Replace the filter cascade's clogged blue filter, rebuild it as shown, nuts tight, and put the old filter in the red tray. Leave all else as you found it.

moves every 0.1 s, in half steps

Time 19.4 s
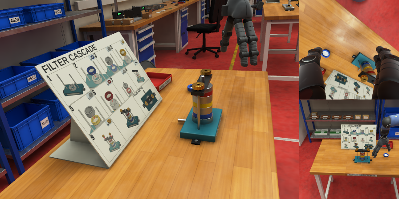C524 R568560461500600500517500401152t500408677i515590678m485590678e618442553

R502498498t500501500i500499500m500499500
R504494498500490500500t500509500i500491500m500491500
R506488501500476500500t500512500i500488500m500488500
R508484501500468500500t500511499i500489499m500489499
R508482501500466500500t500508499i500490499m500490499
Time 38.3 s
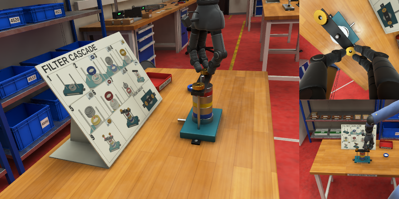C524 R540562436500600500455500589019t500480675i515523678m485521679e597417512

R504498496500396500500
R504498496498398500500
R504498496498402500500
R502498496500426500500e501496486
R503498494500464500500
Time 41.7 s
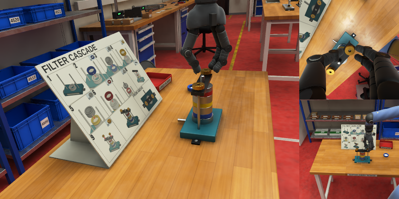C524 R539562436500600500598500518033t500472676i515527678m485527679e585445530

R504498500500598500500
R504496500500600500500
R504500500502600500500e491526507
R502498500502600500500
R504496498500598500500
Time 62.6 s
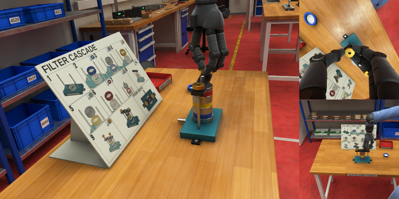C524 R539562438500600501554500416021t500477677i515518677m485523678e585443530

R499496494498408502500
R501496492498410500500
R501496492500408500500
R501496490500404500500
R503496490500402500500
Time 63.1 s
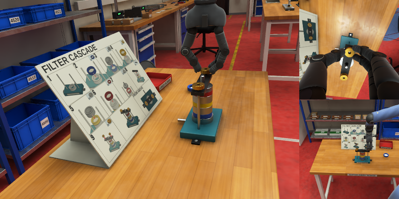C524 R538562438500600501599500487021t500477677i515518678m485522678e587438528

R503496490498402500500
R505496490498402500500e508478485
R505496488498400500500e510474481
R507496489500400502500e510474481
R509496491500398500500e510476481
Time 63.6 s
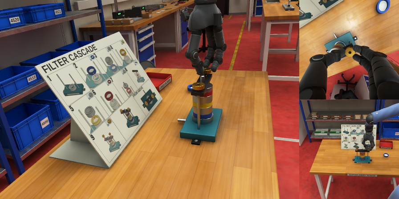C524 R538562437500600501570500571021t500478677i515520678m485522678e590431523

R509496491498398500500e510476481
R507498493498396500500i500492498m500494498e510476483
R506498497498396500500e510476479
R506498497500396500500t500507497i500489497
R506498497500398500500
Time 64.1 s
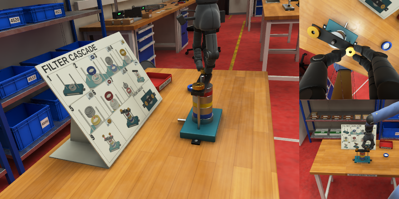C524 R539562436500600500491500600020t500479676i515522679m485522678e594423518

R506498497500398500500
R506498497500396500500e513474473
R504498496500396500500
R504498496500398498500e515474469
R504498498498398498500
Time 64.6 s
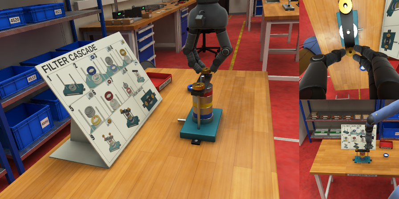C524 R540562436500600500413500550020t500479676i515522679m485522678e598415510

R504498496498426500500
R504498496500468500500
R504498496500494500500
hold
hold
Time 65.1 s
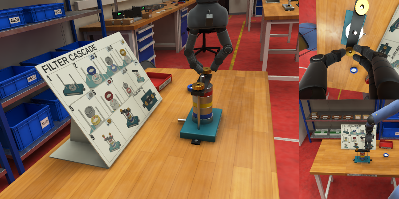C524 R540562437500600500402500519020t500479676i515522679m485522678e600412508

R505488494e493508507
R505476494e492514523
R513470495500512500500e488522539
R524472499500526500500t500502500m500493498e487528549
R544484499500548500500t500502500i500497499e475554568
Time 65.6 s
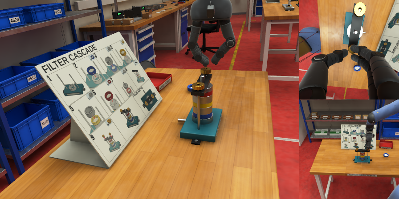C524 R543556436500600500405500531005t500486673i515512676m485515676e599415516

R545496497500548500500t500503500i500498499m500496499e469562561
R524500499500526498500t500495503i500506502m500503502e479540530
hold
hold
R498490498502524500500t500490501i500509501m500509501
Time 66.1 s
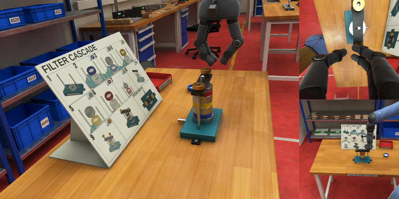C524 R548556436500600500413501549013t500482676i515517678m485517678e596422524

R494484501502550502500t500487500i500513500m500513500e481538524
R490486501500574500500t500489500i500511500m500511500e475550530
R486492503500588500500
R484494498502594500500
R486498497502594500500
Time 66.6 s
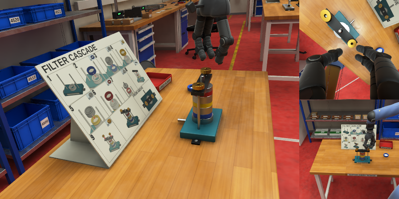C524 R544554436500600500469500595037t500469677i515529678m485529678e592430528

R488500497500592500500
R488500501500594500500e485530506
R490504503502592500500e490516497
R492502499502590502500e492512495
R494504497500592502500e490522501
